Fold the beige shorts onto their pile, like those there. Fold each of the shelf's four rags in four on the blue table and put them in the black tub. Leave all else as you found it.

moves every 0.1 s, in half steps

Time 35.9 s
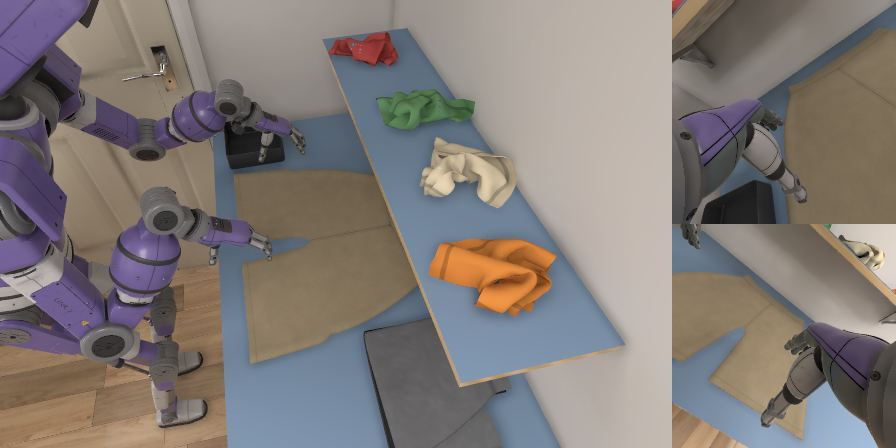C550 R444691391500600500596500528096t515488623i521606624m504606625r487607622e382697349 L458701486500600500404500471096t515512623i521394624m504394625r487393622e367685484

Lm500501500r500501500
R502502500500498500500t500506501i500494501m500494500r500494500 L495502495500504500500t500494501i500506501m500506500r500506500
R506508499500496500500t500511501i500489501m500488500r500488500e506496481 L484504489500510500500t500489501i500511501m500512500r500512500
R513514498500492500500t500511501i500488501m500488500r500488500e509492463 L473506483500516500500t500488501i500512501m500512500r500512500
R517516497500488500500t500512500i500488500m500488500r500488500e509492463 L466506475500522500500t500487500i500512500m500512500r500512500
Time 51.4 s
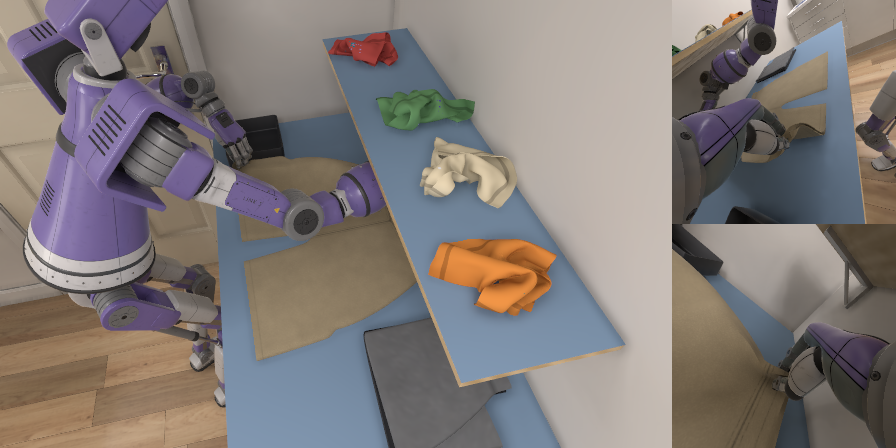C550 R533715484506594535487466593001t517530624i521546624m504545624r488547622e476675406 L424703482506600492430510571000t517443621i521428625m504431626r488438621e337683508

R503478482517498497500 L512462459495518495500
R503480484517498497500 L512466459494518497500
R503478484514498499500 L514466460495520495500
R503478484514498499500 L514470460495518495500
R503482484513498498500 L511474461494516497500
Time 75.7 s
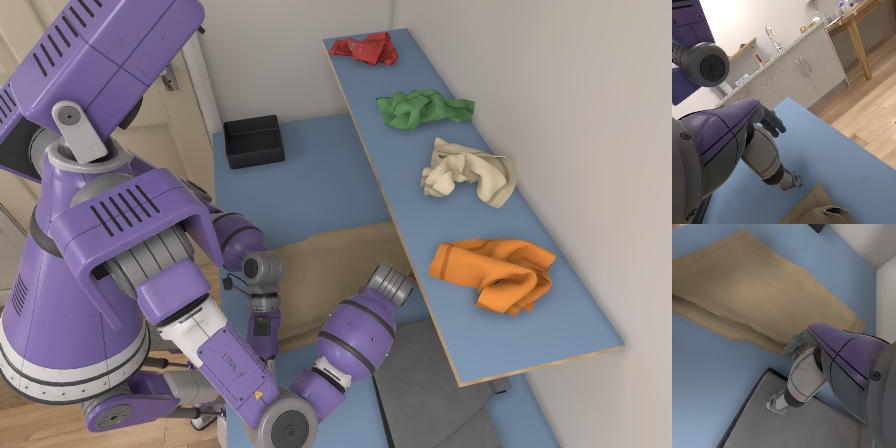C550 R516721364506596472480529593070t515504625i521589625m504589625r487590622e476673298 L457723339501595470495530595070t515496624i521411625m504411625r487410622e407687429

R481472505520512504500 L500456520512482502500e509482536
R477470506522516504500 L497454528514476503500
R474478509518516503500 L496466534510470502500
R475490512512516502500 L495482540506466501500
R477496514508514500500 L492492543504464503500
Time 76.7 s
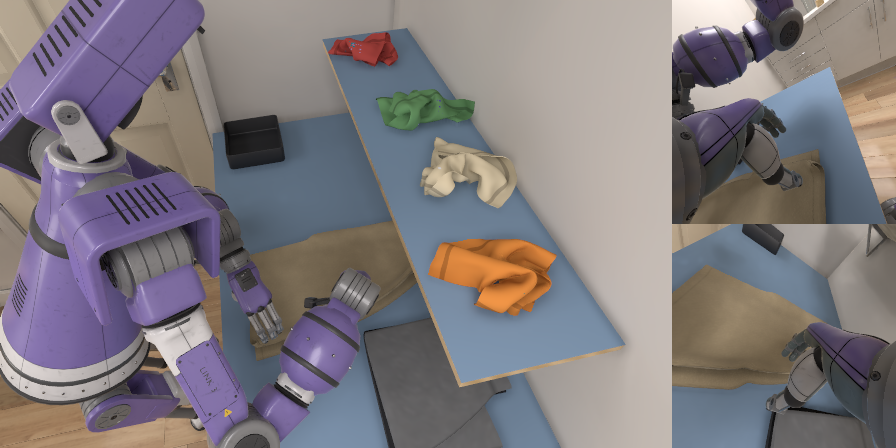C550 R503714371500600492506508599070t515504625i521589625m504589625r487590622e461679294 L454712362510598485441518578070t515496624i521411625m504411625r487410622e388690442

R478498522506514499500 L484498562502464502500e435508512
R477500524504514499500 L484498564502464500500
R475500524504516499500 L484500566504464501500
R476498522504516501500 L484500566504464503500
R476498522504514501500 L484498564502466502500
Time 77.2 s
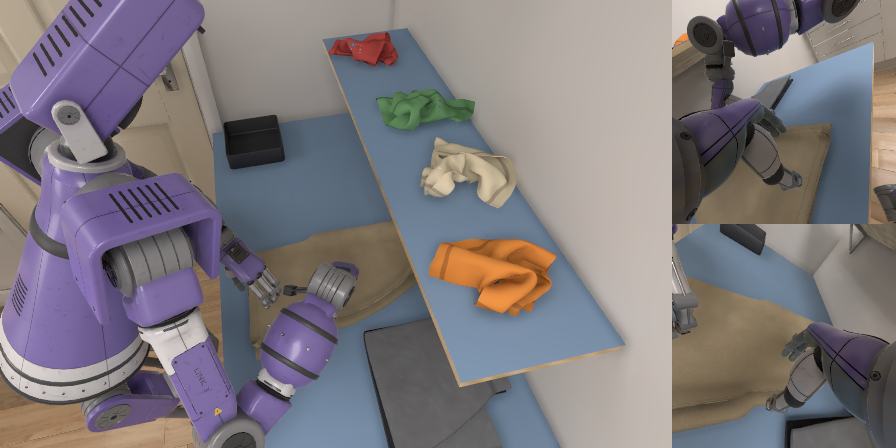C550 R497714378500600496521504598070t515504625i521589625m504589625r487590622e455683296 L449712380513599491417516554070t515496624i521411625m504411625r487410622e371691445

R475500524506514499500e466522518 L484498562502464502500
R473502525506516499500 L484500562504464503500
R473500523504516499500 L487502561504466501500
R475500526502516498500 L487502561502464500500
R474502528502516498500 L487502561500464502500
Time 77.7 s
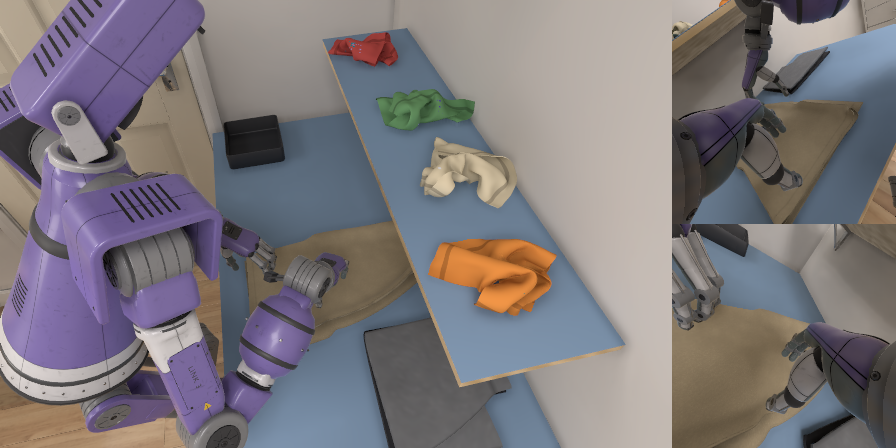C550 R490714385500600501535499594070t515504625i521589625m504589625r487590622e446689302 L446711397514599496404514523070t515496624i521411625m504411625r487410622e357689446

R472502529502518498500 L486502563500464502500
R473500527502518498500 L487504561502464502500
R472502529502518498500 L486504563502464502500
R472502531502516498500 L487504561500464502500
R470502531502516498500 L486506563500462502500e474490499
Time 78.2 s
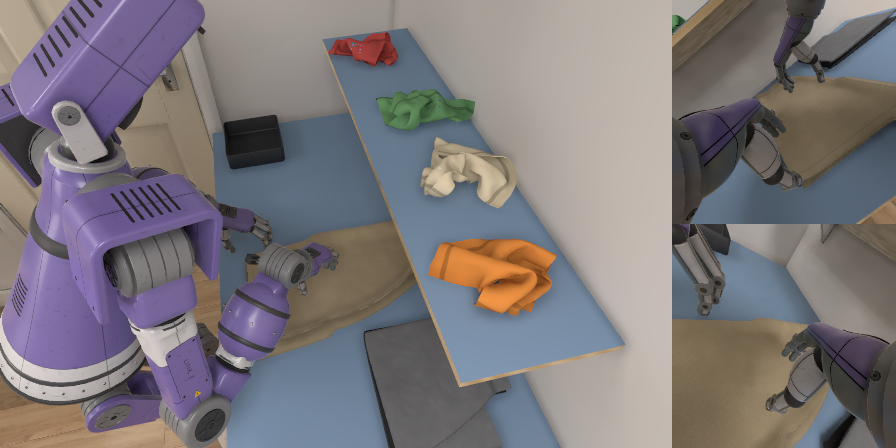C550 R482714393502600503550497586070t515504625i521589625m504589625r487590622e435694310 L442712414512599500401512489070t515496624i521411625m504411625r487410622e347687445

R470504531502518498500e464510530 L486508563502462502500
R469504533502518498500e478506522 L486508563502464502500
R471504533502518498500e487506518 L486508563500464502500
R471504533502518498500e490504519 L486508563500464502500
R471506535502518498500e492506521 L486510563502464502500
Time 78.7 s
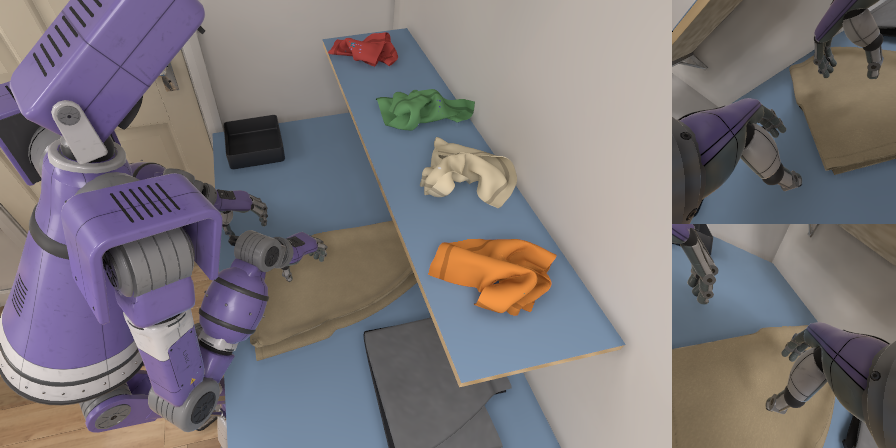C550 R474715402504600504564494576070t515504625i521589625m504589625r487590622e429696317 L438714432509600503411510456070t515496624i521411625m504411625r487410622e341685444

R471504535502516498500e494506521 L487508561502466502500
R474504530502514498500e496506520 L488508553500470502500
R479504525502512498500e499504516 L492506543500476502500
R484502519502508498500e502502513 L494506533502482502500
R492500509500504500500e501502506 L497502518502490500500
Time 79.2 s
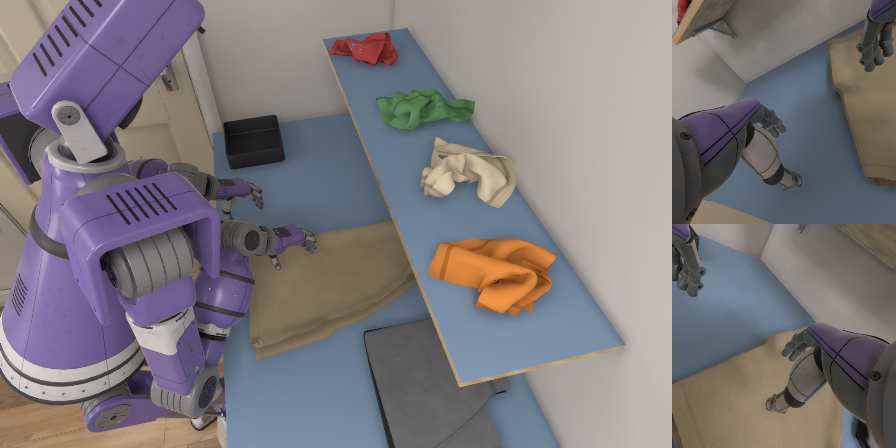C550 R468716409507600506573491567070t515504625i521589625m504589625r487590622e428697322 L435716445506600505425508435070t515496624i521411625m504411625r487410622e341685443

R498500502500502500500e500500502
hold
hold
B500500499
B497501492
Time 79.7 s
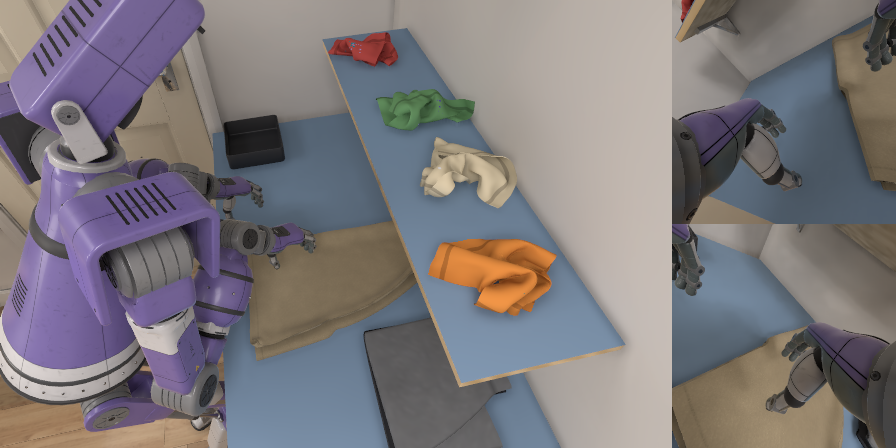C550 R468716409507600506574491566070t515504625i521589625m504589625r487590622e428697322 L435716446506600506426509434070t515496624i521411625m504411625r487410622e341685443

B493503479
R498500500 B487505464
B483507451
B479508441
L500500500 B476510433
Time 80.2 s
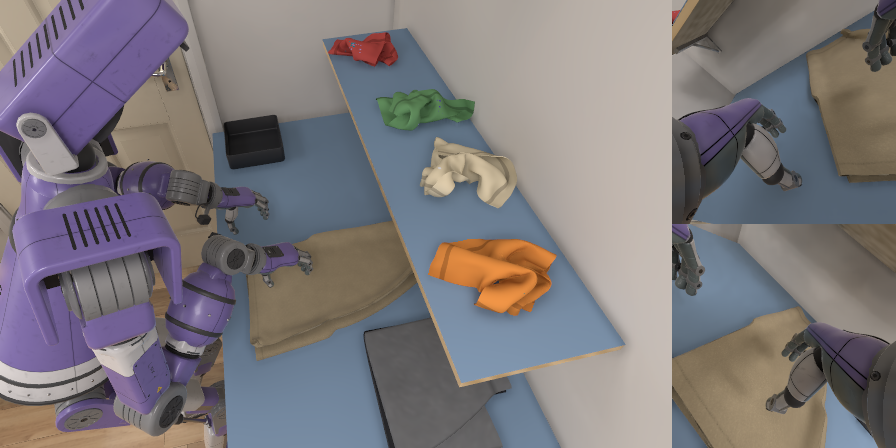C550 R466717393507600505584491553070t515504625i521589625m504589625r487590622e414697315 L440717434507600505415509447070t515496624i521411625m504411625r487410622e345685447

B475510429
B476510429
B477510432
B478509437
B481508445
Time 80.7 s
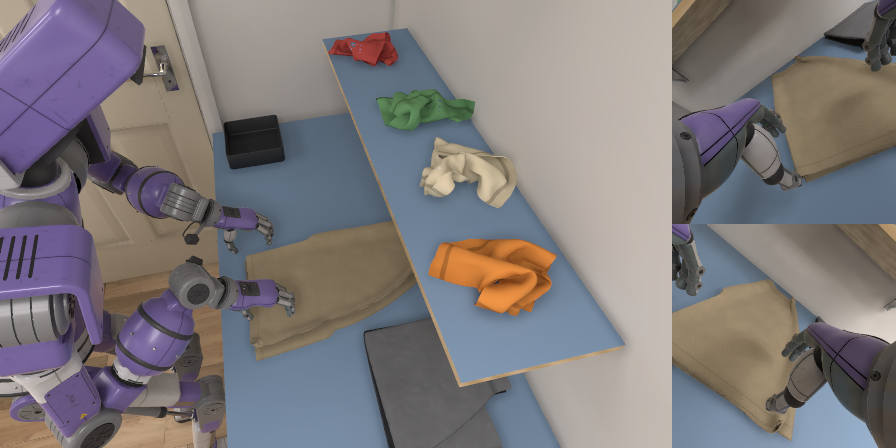C550 R457716369508600503595491529070t515504625i521589625m504589625r487590622e387697307 L442717416508600503405509471070t515496624i521411625m504411625r487410622e355685453

B485506457
B490504472
B495502487
hold
hold
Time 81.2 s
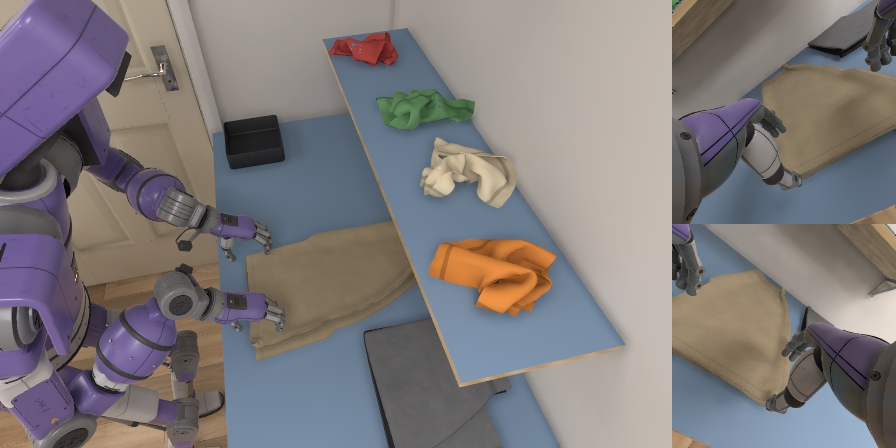C550 R453716363509600502597491523070t515504625i521589625m504589625r487590622e376697306 L442716411509600502403509478070t515496624i521411625m504411625r487410622e358685454

hold
hold
hold
R500506500e505500493 L502506502
R500514502e509498483 L502514502
R502522502e514498478 L503522505
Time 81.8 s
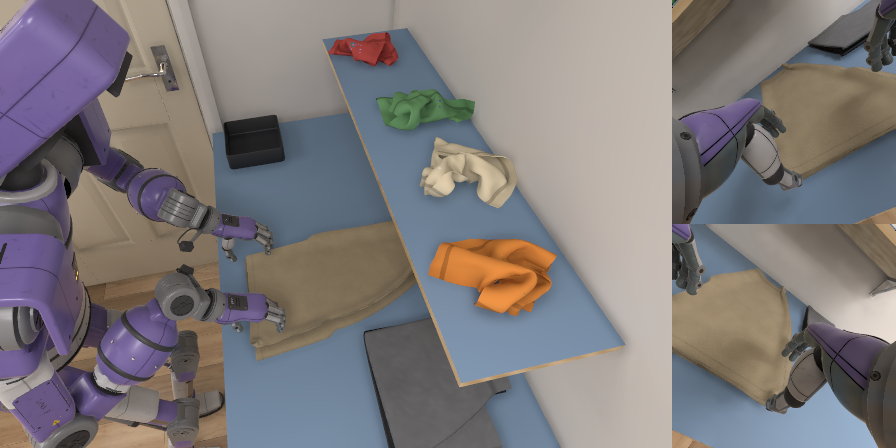C550 R453718364508600502597491523070t515504625i521589625m504589625r487590622e378697304 L442718411509600502403509477070t515496624i521411625m504411625r487410622e358685454

R502528502e510498481 L503528505
R502534502e498498489 L501534504
R500536502500502500500e493498493 L502534502500502500500
R500534500e493498495 L502532502
R500530500 L502530502
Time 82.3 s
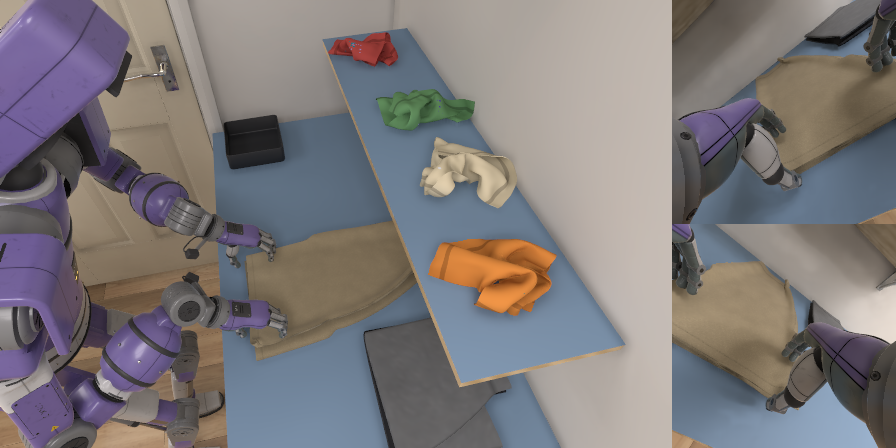C550 R453727364508600502597491522070t515504625i521589625m504589625r487590622e378696301 L443726412508600502403509478070t515496624i521411625m504411625r487410622e356685454

R500524500 L500524500
R500518500 L500518500
L500510500
R498504500
hold
hold
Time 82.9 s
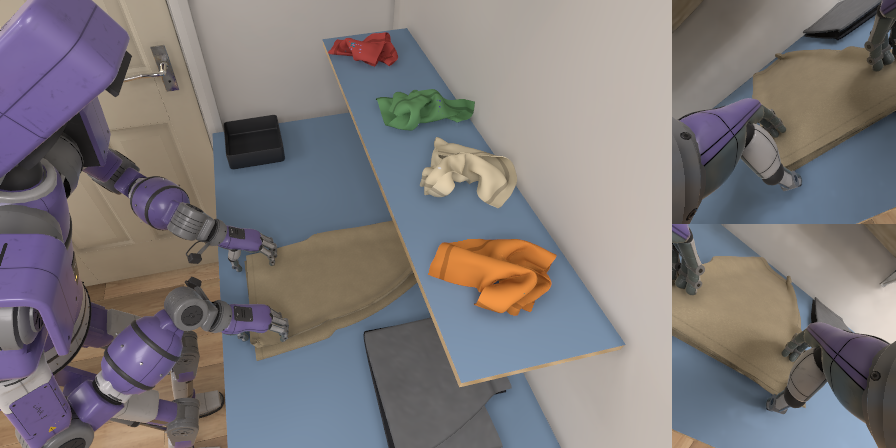C550 R453730364508600502597491522070t515504624i521589625m504589625r487590622e377696301 L443730412508600502403508478070t515496624i521411625m504411625r487410622e355685453

R498504500501500496500t500505500i500495500m500495500r500495500 L498504500501500496500t500493500i500506500m500505500r500505500
R498504500501500492500 L498504500501500492500
Ri500495500m500495500r500495500 Li500506500m500505500r500505500
Rt501505500i500495500m500495500r500495500 Lt501493500i500506500m500505500r500505500
R504508499t501505500i500495500m500495500r500495500 Li500506500m500505500r500505500
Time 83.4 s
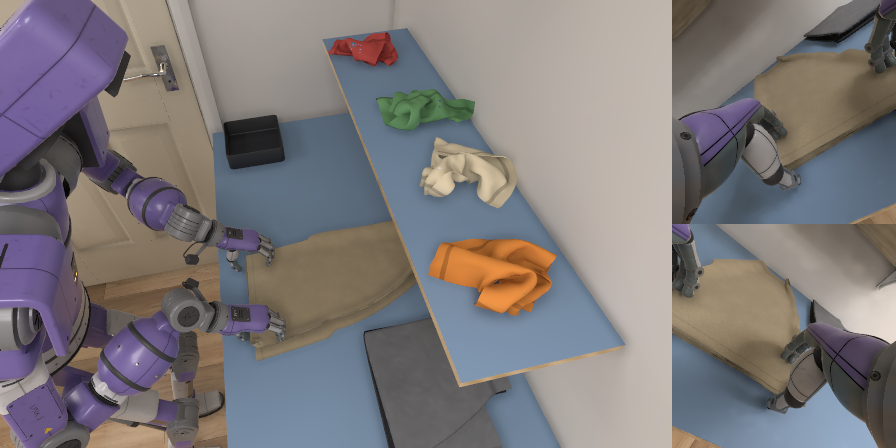C550 R453730364511599502597489522061t514506624i521582625m504582625r487583622e376696300 L443730412511599502403511479060t514494624i521420625m504418625r487417622e354685453

R504508499500500500500i500495500m500495500r500495500 Lt501493501i500505500m500505500r500505500
Rt501506500i500495500m500495500r500495500 L504506503502500500500t501492501i500505500m500505500r500505500
Rt500507500i500495500m500495500r500495500 Li500504500m500505500r500505500
Ri500495500m500495500r500495500 Lt500494500i500504500m500505500r500505500
R504506501500500500500i500495500m500495500r500495500 L504506501500498500500i500504500m500505500r500505500
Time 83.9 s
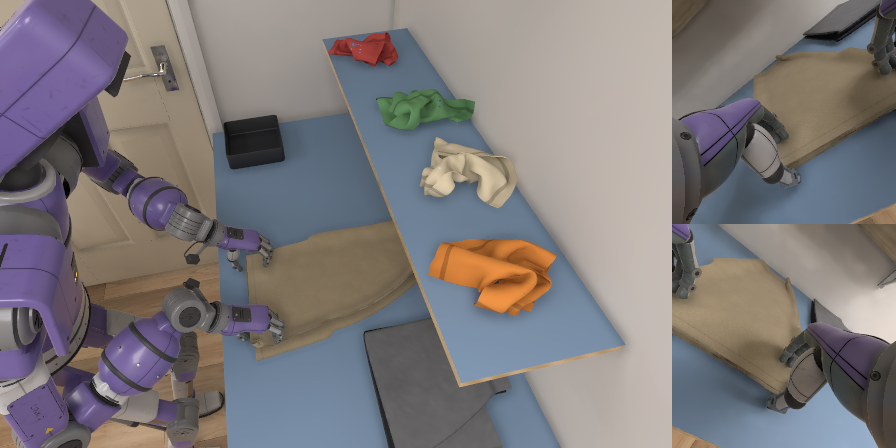C550 R453730364510599503597490522053t515506624i521574625m504575625r487575622e376696300 L443730412510600502403510479051t515492624i521427625m504425625r488425622e355685453

Rt500507501i500495500m500495500r500495500 Lt500494500i500504500m500505500r500505500
Rt500508501i500495500m500495500r500495500 Lt501493500i500504500m500505500r500505500
Ri500495500m500495500r500495500 L502506502t501493500i500504500m500505500r500505500
R502506500498500500500t500506500i500495500m500495500r500494500 L502506502500500500500t501493500i500504500m500505500r500505500
Ri500495500m500495500r500494500 Lt501493500i500504500m500505500r500505500
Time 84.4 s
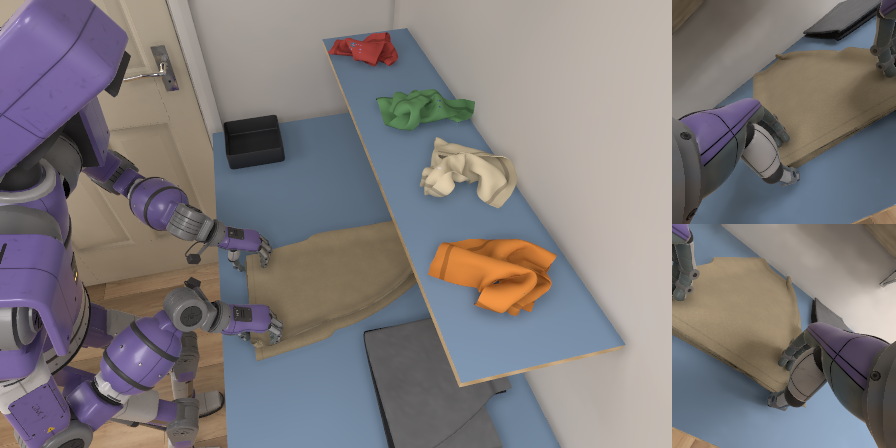C550 R453730364508600502597491522043t514509625i521567625m504567626r487567622e377696301 L443730412509600501403509478041t514489624i521432625m504433625r488433622e355685453

Rt500507500i500495500m500495500r500494500 Lt501493500i500504500m500505500r500505500
R500506498500500500500t501508500i500495500m500494500r500494500 L502506502502500500500t501492500i500504500m500505500r500505500
Ri500494500m500494500r500494500 Lt500493500i500505500m500505500r500505500
R502506500t500509500i500494500m500494500r500494500 L502506500500500500500t500493500i500505500m500505500r500505500
Rt500509500i500494500m500494500r500494500 Lt500493500i500505500m500506500r500505500
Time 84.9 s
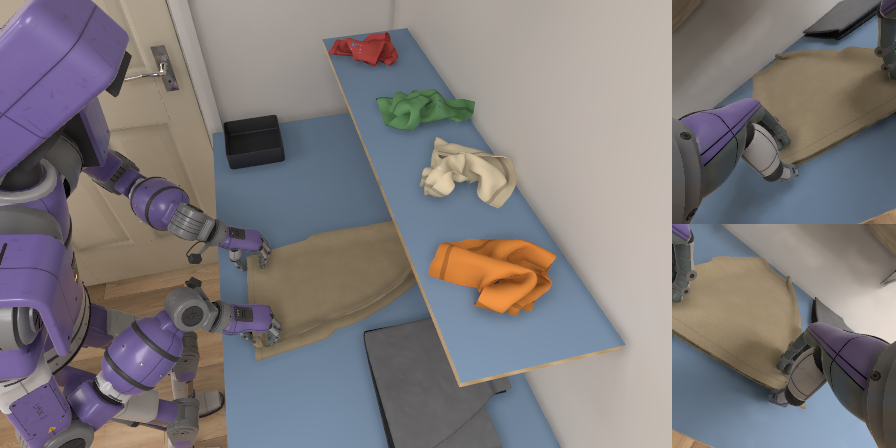C550 R454730364508600502597491522030t515515625i521559626m504560626r487558622e377696301 L443730412508600502403509478030t515484624i521438626m504439626r488440622e356685453

R500506500500500502500t500509500i500493500m500494500r500494500 L500506502500500502500t500493500i500506500m500506500r500505500
Rt500509499i500493499m500494499r500494500 Lt500492500i500506500m500506500r500506500
Rt500509500i500492499m500493499r500494500 Lt500492500i500507500m500506500r500506500
R498506500498500502500t500509499i500492498m500494499r500494499 Lt500492499i500507499m500506499r500506500
Rt500505500m500494500 L496506499499500504500t500492500i500508499m500507499r500506499
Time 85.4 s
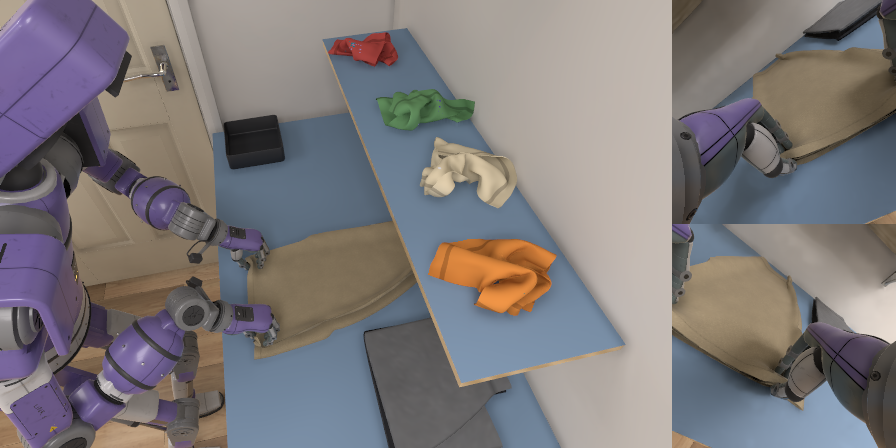C550 R454730364508600502597492522013t515523625i521551626m504552626r487548622e378696301 L443730412508600502403508478014t515475625i521446626m504447626r487448622e356685453

Rt500503499i500495498m500494499 Lt500492500i500507499r500506499
R498506498500500502500t500505500i500498500m500497500 Lt500493500i500507499m500505500
Rt501521495i499493497m500496497 Lt500491499m500504499
Rt503536488i498485493m501492495 Lt500490500m500501500
Rt505544480i497479489m501488493 Lt500493499
